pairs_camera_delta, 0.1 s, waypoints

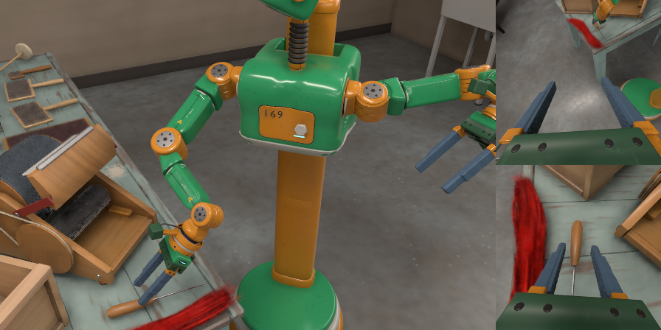R -232 275 984, -64 74 19, -37 -52 77, 44. L 345 19 826, -71 68 16, -18 -40 90, 80. Camera 827, -1 -83 -56

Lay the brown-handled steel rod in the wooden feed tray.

R: position x=-15 y=+19 z=+4 rotation rx=-0.6 ry=-0.3 rz=-0.6 | L: position x=+0 y=-1 z=+0 rotation rx=-0.1 ry=+0.0 rz=+0.0
